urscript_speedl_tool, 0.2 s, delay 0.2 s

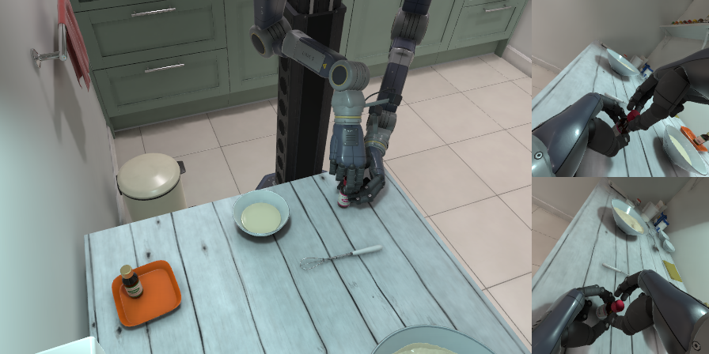R 198 699 663, 0 100 0, -1 0 -100, 30, tips 15 24 124, 24 69 126, 6 70 126, -10 40 66, -22 39 59. L 199 740 666, -81 30 -50, -53 1 85, 22, tips 14 -29 124, 25 -66 125, 7 -67 124, -11 -43 56, -22 -41 51. Camera 786, 0 72 69, 100 0 0

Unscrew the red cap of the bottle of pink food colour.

speedl(in_tool([0.000, 0.000, 0.000, 0.00, 0.00, 0.00]), a=5) # right
rq_move(174) # right
set_thumb([0.000, 0.000, 0.000]) # right
set_index([0.000, 0.000, 0.000]) # right
set_middle([0.000, 0.000, 0.000]) # right
set_ring([0.000, 0.000, 0.000]) # right
set_little([0.000, 0.000, 0.000]) # right
speedl(in_tool([0.000, 0.000, 0.000, 0.00, 0.00, 0.00]), a=5) # left
rq_move(235) # left
set_thumb([0.000, 0.000, 0.000]) # left
set_index([0.000, 0.000, 0.000]) # left
set_middle([0.000, 0.000, 0.000]) # left
set_ring([0.000, 0.000, 0.000]) # left
set_little([0.000, 0.000, 0.000]) # left
